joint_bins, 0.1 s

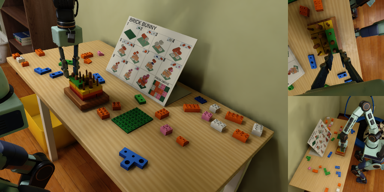R joints 27 29 59 131 -38 40 -30, 351 145 106, -1 1 -100, -100 2 1, 27. Torso joints 294. Base. Camera -13 -661 539, 60 60 -53, 74 -67 7

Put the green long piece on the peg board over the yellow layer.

128 128 128 128 127 128 128 33 128 128 128 128
